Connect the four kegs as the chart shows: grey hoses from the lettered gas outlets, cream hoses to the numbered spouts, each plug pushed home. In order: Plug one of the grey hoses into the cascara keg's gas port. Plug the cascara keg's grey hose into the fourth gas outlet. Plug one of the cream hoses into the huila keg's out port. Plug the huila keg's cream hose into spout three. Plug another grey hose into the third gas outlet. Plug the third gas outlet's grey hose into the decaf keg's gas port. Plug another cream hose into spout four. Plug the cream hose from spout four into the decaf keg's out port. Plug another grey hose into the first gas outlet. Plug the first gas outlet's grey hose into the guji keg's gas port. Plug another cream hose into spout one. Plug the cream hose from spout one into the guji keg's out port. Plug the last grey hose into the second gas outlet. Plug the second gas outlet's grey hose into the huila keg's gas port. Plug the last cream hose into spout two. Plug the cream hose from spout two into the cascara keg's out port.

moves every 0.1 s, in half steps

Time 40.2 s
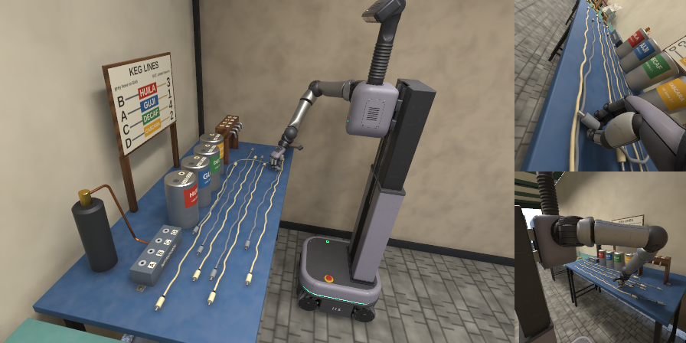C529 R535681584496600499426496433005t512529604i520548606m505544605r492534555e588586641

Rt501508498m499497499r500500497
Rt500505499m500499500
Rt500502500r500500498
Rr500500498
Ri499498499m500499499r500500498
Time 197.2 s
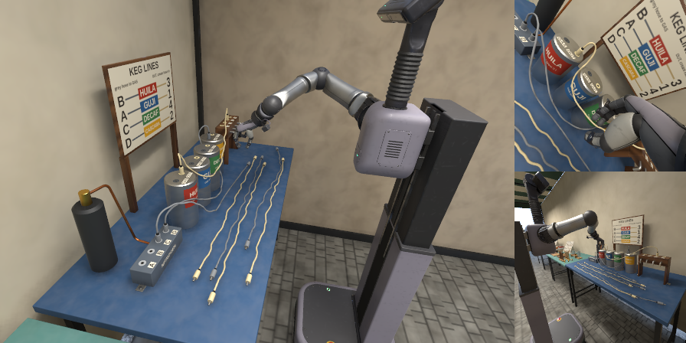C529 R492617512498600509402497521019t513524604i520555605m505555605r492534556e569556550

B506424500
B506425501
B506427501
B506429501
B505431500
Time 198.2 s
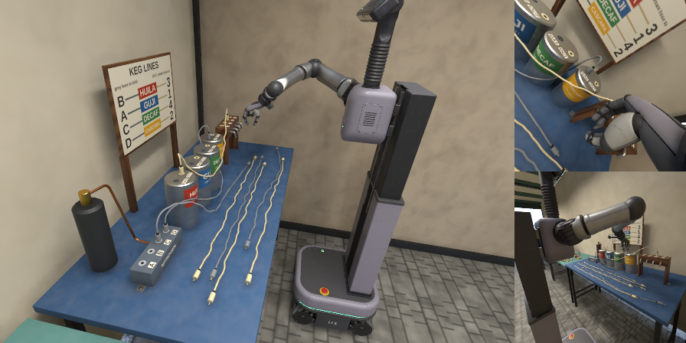C529 R499617580498600509402496520019t513524604i520555605m505555605r492534556e576556619

B503460500
B502466500
B502473500
B502479500
B501486500
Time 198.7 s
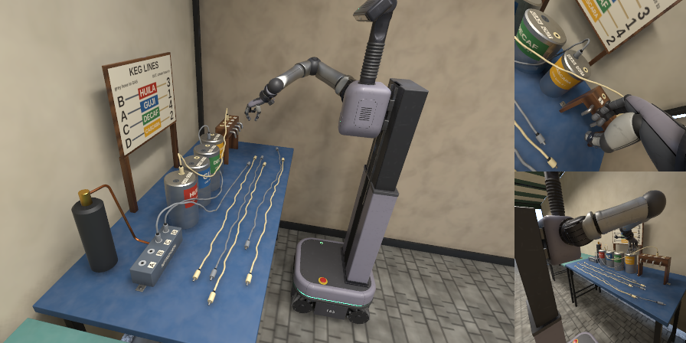C529 R501617595498600509402496520019t513524604i520555605m505555605r492534556e578556636

hold
hold
hold
hold
hold
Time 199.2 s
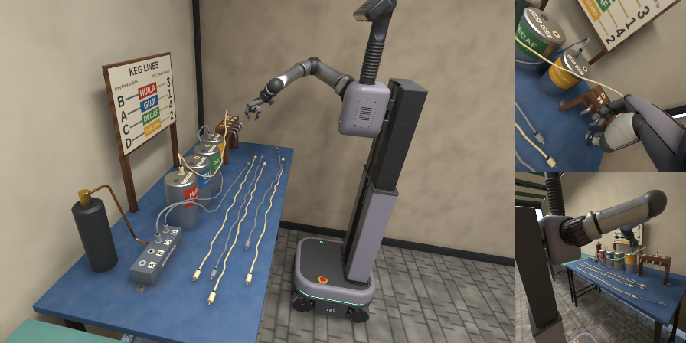C529 R501617595498600509402496520019t513524604i520555605m505555605r492534556e578556638

R504514501500502500500
R510534497
R516570495500506500500
R522602497500508500500
R527630501500512500500
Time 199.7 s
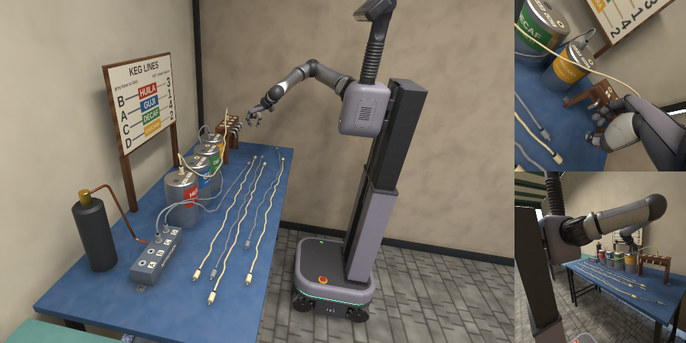C529 R503627595499600509403496523019t513524604i520555605m505555605r492534556e577559638

R527644501500512500500e473566492
R514650501500510500500e467574484
R498646503500508500500e463578476
R476636505e459574468
R462622506
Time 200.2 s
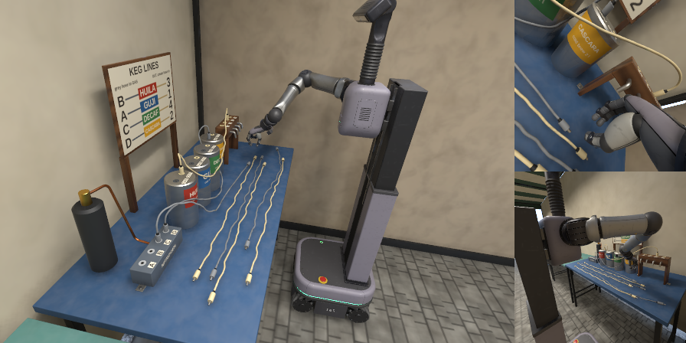C529 R503655596500600509404497529019t513524604i520555605m505555605r492534556e570572635

R461596505499502502500
R466570504
R479542501
R490520500
hold
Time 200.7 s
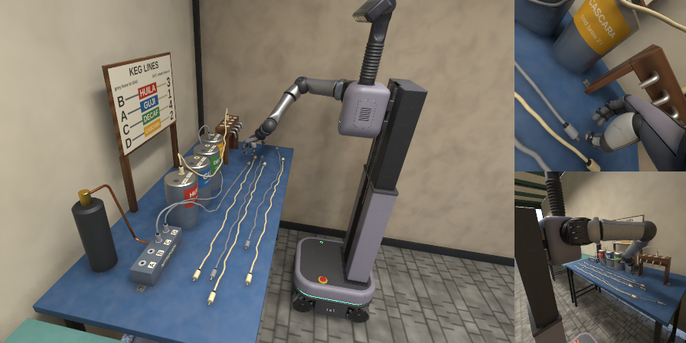C529 R498667597499600509405497530019t513524604i520555605m505555605r492534556e565580629

hold
hold
R501510498
R501524496
R501546496
R501562496
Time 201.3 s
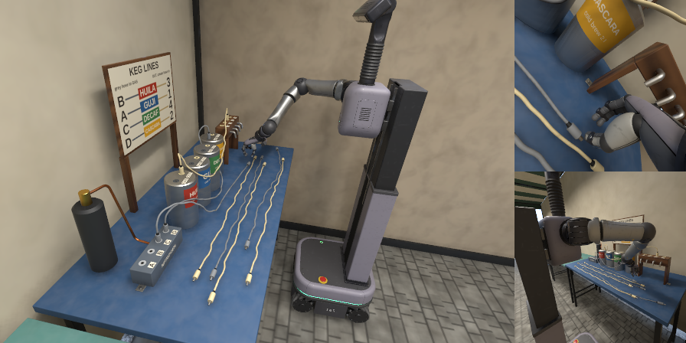C529 R498670597499600509405497530019t513524604i520555605m505555605r492534556e565582628

R501564496e491548478
R500558497
R500544497
R501534498
R501524498
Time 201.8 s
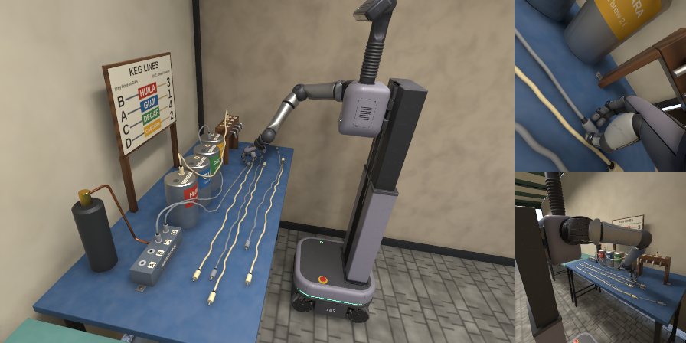C529 R498681597499600509405497530019t513524604i520555605m505555605r492534556e563589625

R501518498
hold
hold
hold
hold
R503506500t501499501
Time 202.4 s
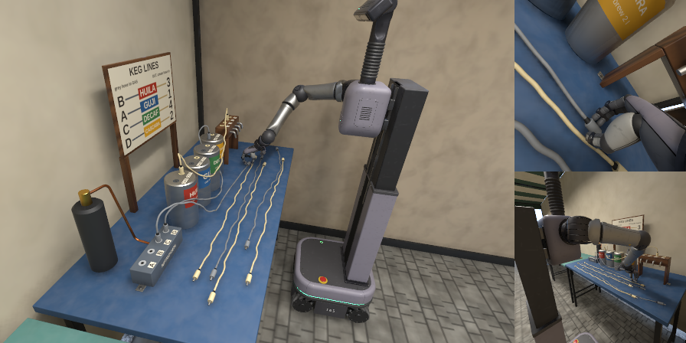C529 R498682596499600509405497530019t512524604i520555605m505555605r492534556e563590624

R503500500t501503501i500496500m500495500
Rt501504501i500495500
Rt501505500i500495500m500494500
Rt501501500i500494500m500499500
Rt501510497i500496498m500495498r500500499
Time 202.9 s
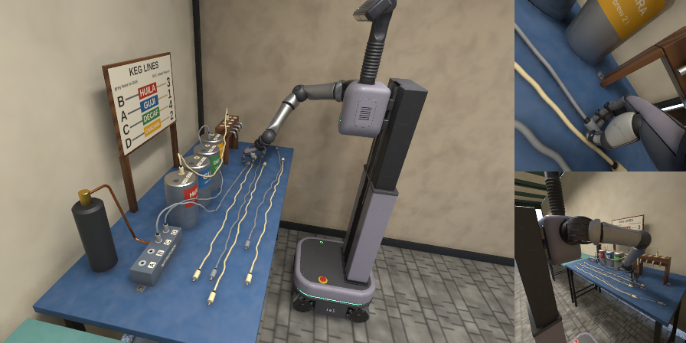C529 R498681596499600509405497530013t512525605i520551606m506551606r492534556e563589625

Rt502518494i499492497m499492496r500500497
Rt503524491i498489496m499489495
hold
Rr500500498
Rr500500498
Rr500500498
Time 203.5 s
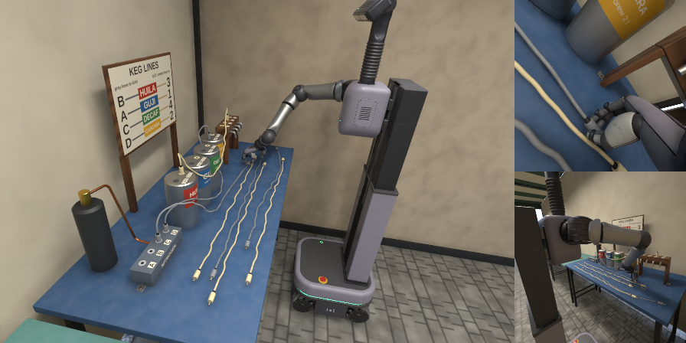C529 R498682596499600509405496530011t513527605i520550606m505550605r492534551e563589625

hold
Rr500500498
hold
R503496500
R505490496r500501498
R513482493
R523474487500502500500
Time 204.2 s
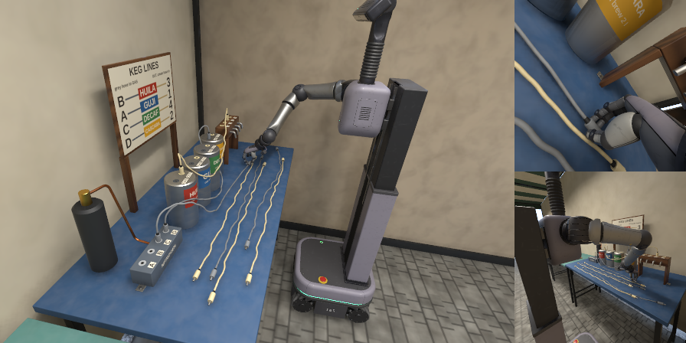C529 R499680596499600509405497530011t512527605i520550606m505550605r492535548e564589625

R541470479501506498500
R559470469501510498500r500501499
R576476460501512498500e511494516
R591484454501514498500e512504514
R599494450500516497500
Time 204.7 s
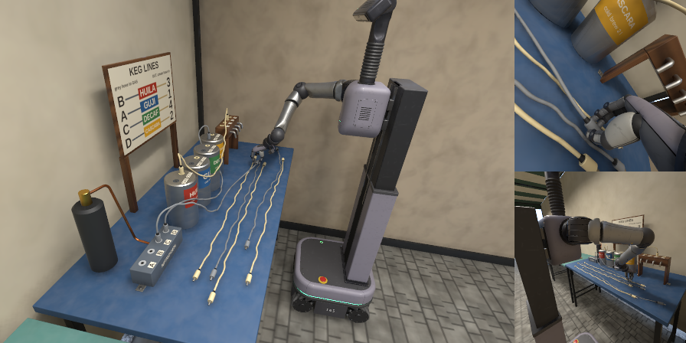C529 R511676590501600509407497536011t513527605i520550606m505550605r492536547e565587628

R603502448500516497500
R592510452498514499500
R578518461500512500500
R555524471500508500500
R533524483
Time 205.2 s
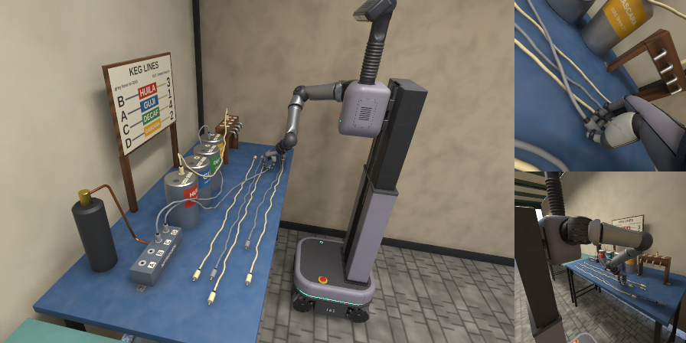C529 R527679582502600509410498544011t513527605i520550606m505550605r492536547e565591627

R517522491
R506516495
R502510497
hold
R501502498
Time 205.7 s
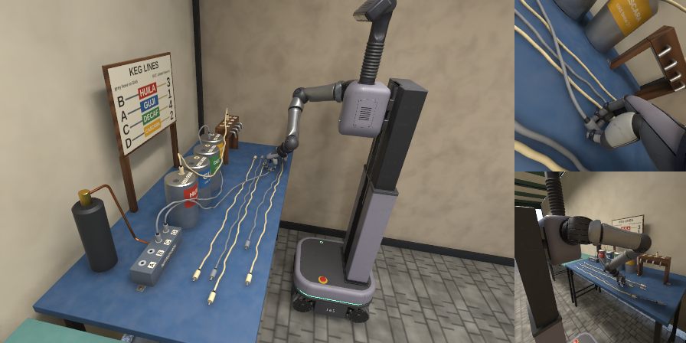C529 R528681581502600509410498544011t513527605i520550606m505550605r492536547e565593625

hold
hold
Rt502517494i498492497m499492496
Rt500506499i499497499m500497499
Rt500499500i500501500m500501500
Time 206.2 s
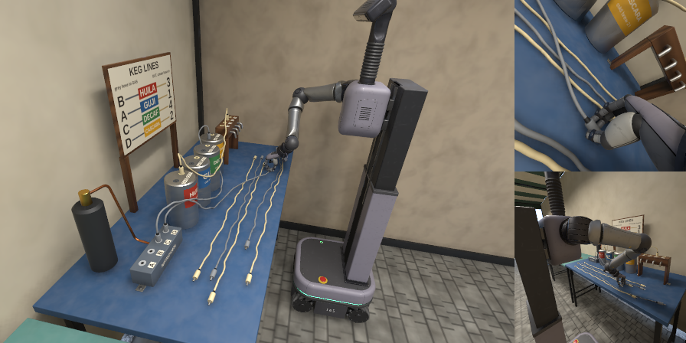C529 R528681581502600509410498544012t512526605i520551606m505550606r492536547e565593625

Rt500498500i500502500m500502500
Rt500497500i500503500m500504500
Rt500496500i500504500m500504500
Ri500505500m500504500r500499504
Rt500499500i500503500
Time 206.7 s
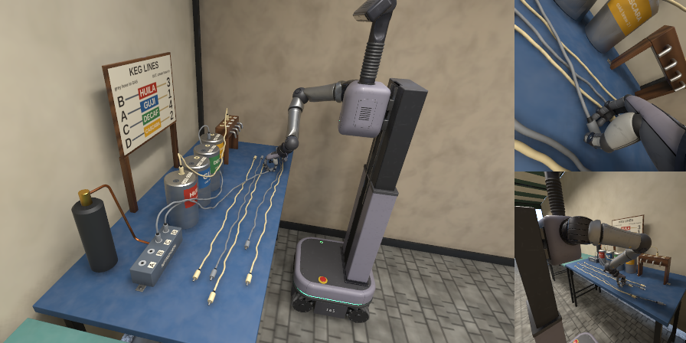C529 R528682581502600509410498544022t512522605i520556606m505556606r492535549e565593625

Rr500500505
Rr500499505
R501496498
R501488498i500499499r500499503
R501474498e504488511
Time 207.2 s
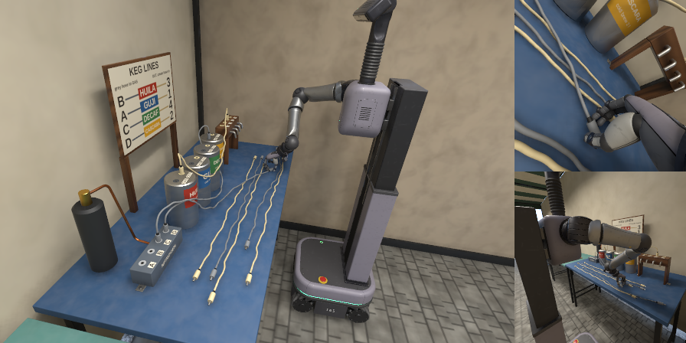C529 R528681581502600509410498544022t512522605i520556605m505556606r492534555e565593625

R501454498e505478514
R500438497e507468520
R498436499e507470518
R501446498e505472514
R501466498t500500499
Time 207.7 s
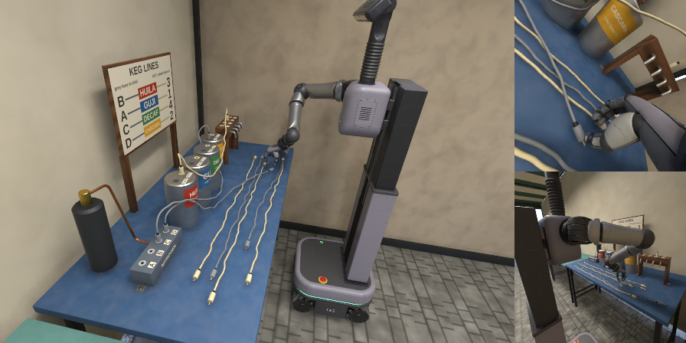C529 R528671581502600509410498544022t512522605i520556605m505556606r492534555e566588629

R501482498
hold
hold
hold
R501494498500492500500i500501500m500499499
R501488498498482499500t501505499i500499500m500497499
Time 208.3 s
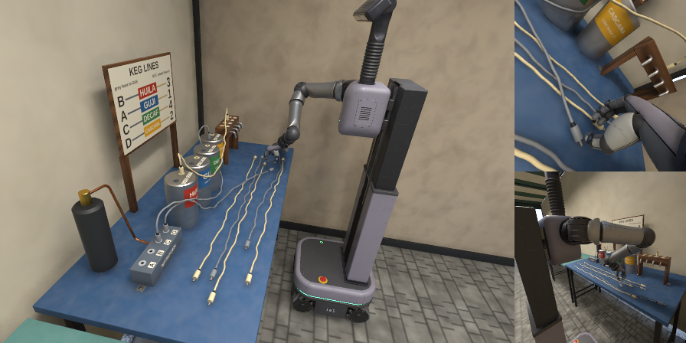C529 R528669581502600509410498544022t512522604i520556605m505556605r492534555e566586629

R501476498498464499500t500501500m500499500
R501464498497446498500t501506499i499498500m500497499r500500499
R500456500497432498500t501512497i499494499m500494498r500500498e544448551
R503450500495422496500t500501500i500499500m500499500r499500500
R503448500494416498500t499495501i501502500m500503501r500500501
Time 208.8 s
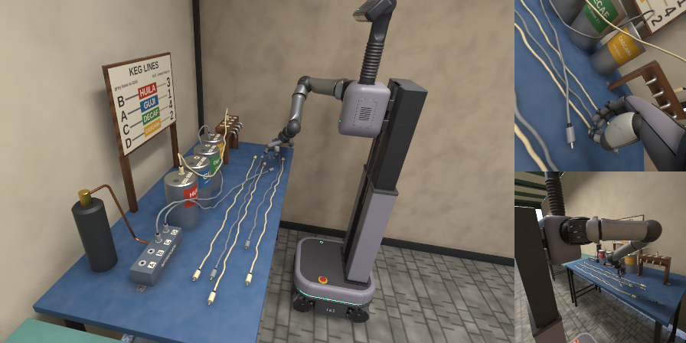C529 R528663581501600507401500511008t513531602i519552604m505551604r492534554e572579636

R501446498494414498500t499492502i501503501
R501446498494414498500
R501446498494414498500
R500446497494414498500e521408499
R500446497494414498500
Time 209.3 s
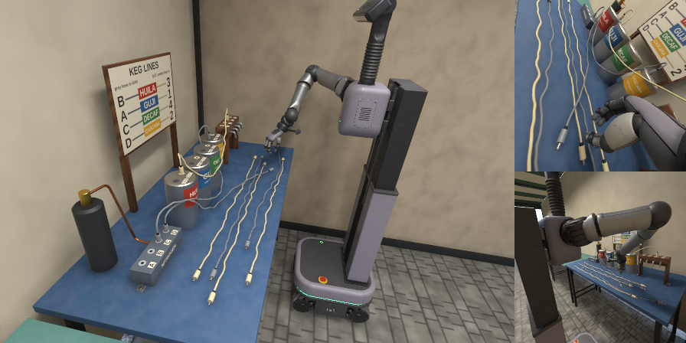C529 R528653581500600504411501455019t512524604i520555605m505555605r492534555e581564641

R498444499494416498500
R497442508494416498500
R495438519494418498500
R496436532497418498500
R501436541499416494500
